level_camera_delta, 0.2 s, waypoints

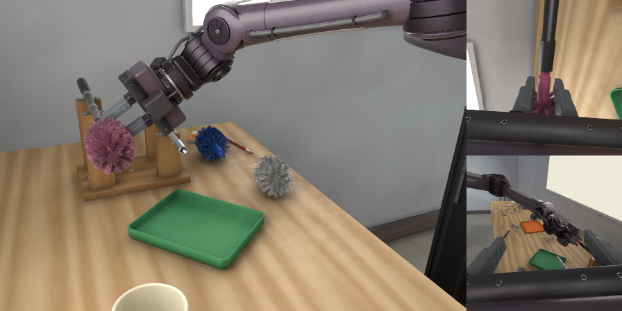R 15 15 1041, -1 7 -100, -98 -19 0, 110. L -199 257 635, -77 54 -34, 50 84 21, 26. Camera 431, 1 41 91, 100 -2 0

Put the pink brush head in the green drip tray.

R500500500500500500500 L500499499498500505500
